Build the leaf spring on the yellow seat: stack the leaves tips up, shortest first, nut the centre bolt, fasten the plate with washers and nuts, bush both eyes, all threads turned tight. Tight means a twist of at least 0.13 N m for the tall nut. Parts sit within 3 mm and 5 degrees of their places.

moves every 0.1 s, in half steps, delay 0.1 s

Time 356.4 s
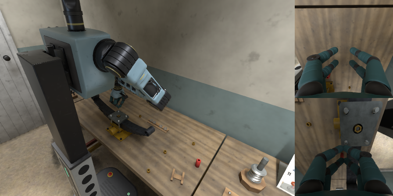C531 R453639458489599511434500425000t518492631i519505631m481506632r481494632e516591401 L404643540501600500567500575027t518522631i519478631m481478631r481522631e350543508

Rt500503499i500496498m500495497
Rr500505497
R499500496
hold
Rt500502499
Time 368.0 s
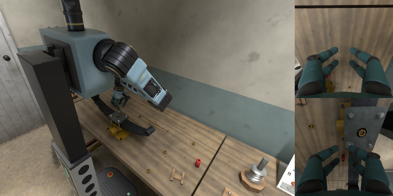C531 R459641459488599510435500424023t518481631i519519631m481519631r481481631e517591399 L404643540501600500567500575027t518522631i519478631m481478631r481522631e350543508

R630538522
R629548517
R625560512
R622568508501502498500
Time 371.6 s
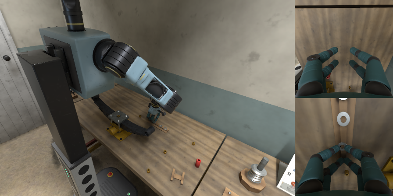C531 R513675465489599509435500424010t518483631i519509632m481507632r481493632e526587391 L404643540501600500567500575027t518522631i519478631m481478631r481522631e350543508

R497488497t500509497i500488494m500487493r500513493
R489468496t500512495i500484491m500482490r500518490
R467442493t500511496
R443420489
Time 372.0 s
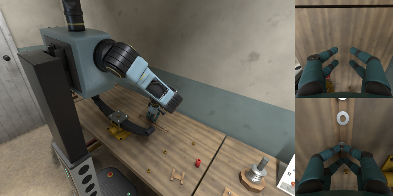C531 R512673465489599509435500424005t518485631i519507631m481506631r481495631e527587390 L404643541500600500567500575027t518522631i519478631m481478631r481522631e350543508

R419410484
R403406481
R393410480
R387414478
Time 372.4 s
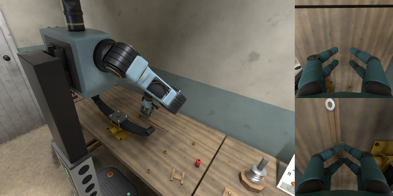C531 R500659463489599510435501424005t518486631i519507631m481506631r481495631e529585387 L404643540501600500567500575027t518522631i519478631m481478631r481522631e350543508

R384420475e494502517
R380424473
R377430470
R374436467
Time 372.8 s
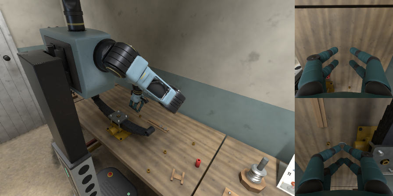C531 R482646459489599510435501424005t518486631i519507631m481506631r481495631e529585388 L404643540501600500567500575027t518522631i519478631m481478631r481522631e350543508

R377448464
R380462461
R391478460
R399490461t500509497i500487493m500485493r500515493
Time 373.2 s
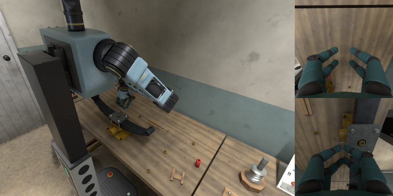C531 R462638454489599510435500424005t518486631i519507631m481506631r481495631e523588394 L404643540501600500567500575027t518522631i519478631m481478631r481522631e350543508

R415498464t500505498i500491496m500490495r500510495
R426504468t500504499i500493497m500492497r500508497
R443506474
R455508478
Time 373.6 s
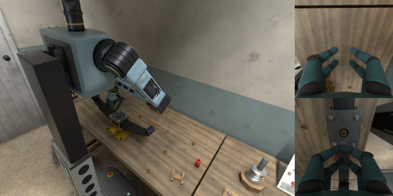C531 R448638449489599510435500424005t518486631i519507631m481506631r481494632e516593397 L404643540501600500567500575027t518522631i519478631m481478631r481522631e350543508

R468508483m500491496r500509496
R477506486
R484504490
R488504492
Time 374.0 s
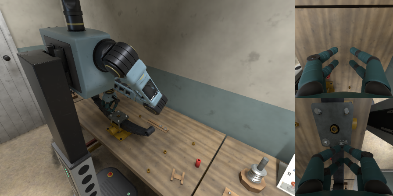C531 R443639447489599510435500424005t518486631i519507631m481506632r481494632e512595398 L404643540501600500567500575027t518522631i519478631m481478631r481522631e350543508

R491502495500502500500
hold
R499500497
hold
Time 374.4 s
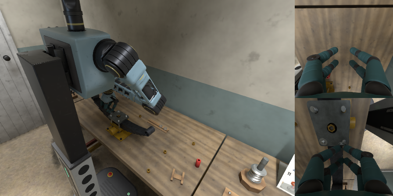C531 R442640446489599510434500425005t518486631i519507631m481506632r481494632e511595398 L404643540501600500567500575027t518522631i519478631m481478631r481522631e350543508

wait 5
R498508495
R496518492
R494522492
R498520495
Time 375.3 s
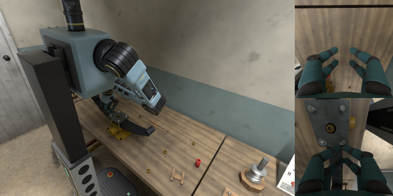C531 R441641446489599509434500425005t518486631i519507631m481506632r481494632e511595398 L404643540501600500567500575027t518522631i519478631m481478631r481522631e350543508

R499516496
R499514496
R499512496
R499514497
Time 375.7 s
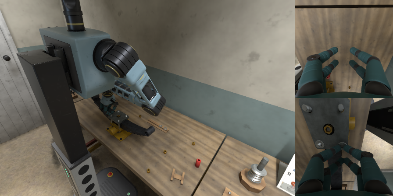C531 R441644445489599510434500425005t518486631i519507631m481506632r481494632e510596397 L404643540501600500567500575027t518522631i519478631m481478631r481522631e350543508

hold
hold
Rt500505498i500492496
Rt500506498i500491496m500489495r500511495
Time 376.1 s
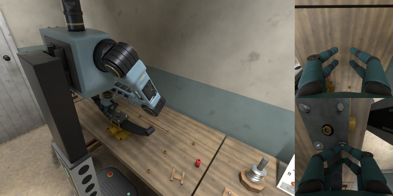C531 R441645445489599509434500425005t518485631i519507631m481506632r481494632e510596397 L404643540501600500567500575027t518522631i519478631m481478631r481522631e350543508

Rt500507498i500489495m500487494r500513494
Rt500508497i500487494m500486493r500514493
R501500498t500507497i500490495m500488494r500512494
Rt500503499i500498498m500498497r500502497
R501498498t500498500i500508500m500508499r500491499
Rt500496501i500511501m500512500r500488500
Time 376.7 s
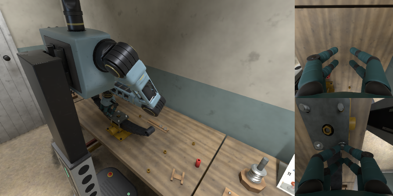C531 R441645445489599509434500425006t518486631i519507631m481507631r481494631e510596397 L404643540501600500567500575027t518522631i519478631m481478631r481522631e350543508

R503488499t500495501i500513501m500512501r500488501
R508474501i500508500r500492500
R530464512t500498500m500504500r500496500
R560464527i500501500
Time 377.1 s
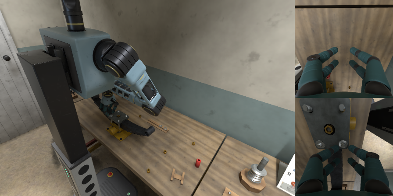C531 R442643446489599510434500425022t518481631i519519631m481518632r481482631e511596397 L404643540501600500567500575027t518522631i519478631m481478631r481522631e350543508

R594470545
R615480553
R629488555
R635496551
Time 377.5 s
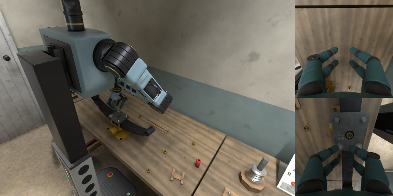C531 R453639452489599509434500425023t518481631i519519631m481519631r481481631e518592397 L404643540501600500567500575027t518522631i519478631m481478631r481522631e350543508

R637506545
R637516537
R637530526
R637544514
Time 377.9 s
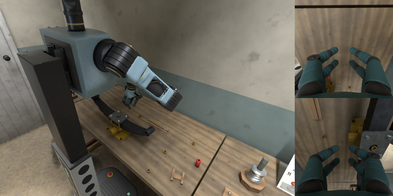C531 R475639460488599509434499425023t518481631i519519631m481519631r481481631e527586393 L404643540501600500567500575027t518522631i519478631m481478631r481522631e350543508

R632558499
R624572484503500499500
R614584470
R607592461
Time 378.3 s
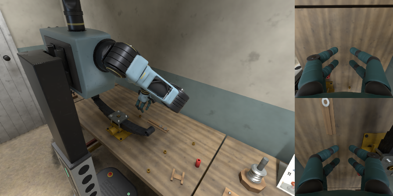C531 R496648461488599509434499425023t518481631i519519631m481519631r481481631e532582386 L404643540501600500567500575027t518522631i519478631m481478631r481522631e350543508

R602592461
R604586468
R596572480
R584550491
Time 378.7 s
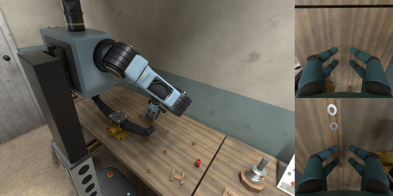C531 R515664456488599510434499425023t518481631i519519631m481519631r481481631e533582380 L404643540501600500567500575027t518522631i519478631m481478631r481522631e350543508

R558530497
R534514499
hold
hold
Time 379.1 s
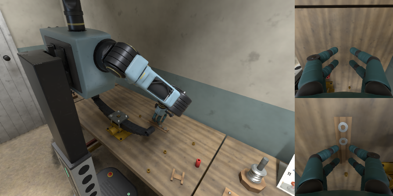C531 R524669455488599510434500425023t518481631i519519631m481519631r481481631e533582380 L404643540501600500567500575027t518522631i519478631m481478631r481522631e350543508

hold
hold
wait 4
R499510497t500502499i500497499m500497499r500503499
R499524497t500506498i500491497m500492497r500508497
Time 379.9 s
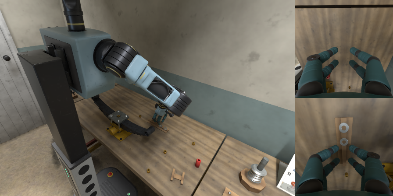C531 R524670455489599510434500425023t518481631i519519631m481519631r481481631e533582380 L404643540501600500567500575027t518522631i519478631m481478631r481522631e350543508

R499532496t500502499i500497499m500497499r500502499
R501532496t500505499i500493498m500493498r500507498
R501524496500500500500t500500501i500501501m500501501r500499501
R499514497t500501500i500497500m500498500r500503500
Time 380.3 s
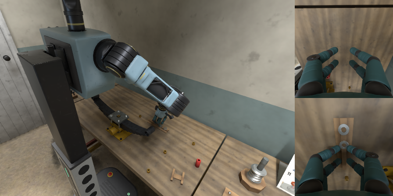C531 R524674455489599510434500425012t518485630i519513629m481513629r481487629e531584382 L404643540501600500567500575027t518522631i519478631m481478631r481522631e350543508

Rt500498501i500503502m500503502r500497502
Rt500503499i500496499m500496499r500504499
Rt500504499i500495498m500494498r500505498
Ri500494498r500506498
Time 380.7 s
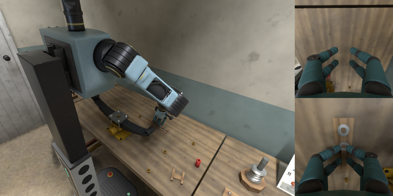C531 R524675455489599510434500425012t518485630i519513630m481514630r481487630e530584382 L404643540501600500567500575027t518522631i519478631m481478631r481522631e350543508

R501502498t500504499i500494498m500494498r500505498
Rt500504499i500493498m500495499r500505499
Rt500502500i500495499m500498500r500502500
Rt500501500i500497500m500502501r500499501
R501504496t500503499i500494498m500498499r500502499
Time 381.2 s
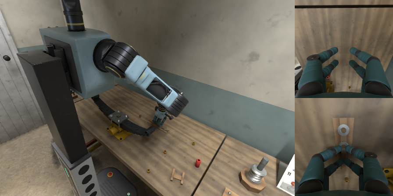C531 R524675455489599510434500425007t518488630i519511629m481507628r481493628e530584382 L404643540501600500567500575027t518522631i519478631m481478631r481522631e350543508

R501506496500498500500t500506497i500489495m500493496r500508496
Rt500507497i500488495m500491496
hold
Rm500493497
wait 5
R499496496
R493480495
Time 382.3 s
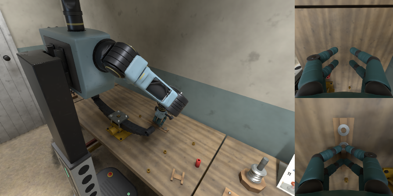C531 R524675455489599509435500424007t518488629i519511629m481506628r481494628e530584383 L404643540501600500567500575027t518522631i519478631m481478631r481522631e350543508

R475458493
R448434491
R422420488
R402414485
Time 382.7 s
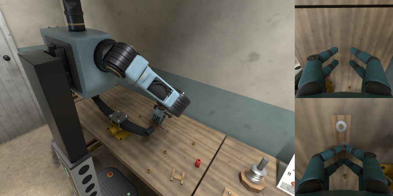C531 R522672455489599510435500424006t518488629i519511630m481506628r481494628e532583380 L404643540500600500567500575027t518522631i519478631m481478631r481522631e350543508

R390416483
R383418483
R382420480e501500504
R383422478
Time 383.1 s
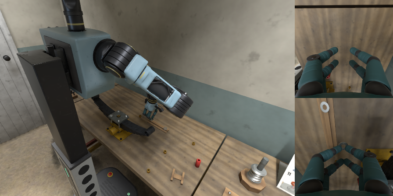C531 R505657453489599510435501424006t518488629i519510630m481506628r481494628e533582377 L404643540501600500567500575027t518522631i519478631m481478631r481522631e350543508

R385426477499502502500
R391434477
R398446477
R409460477
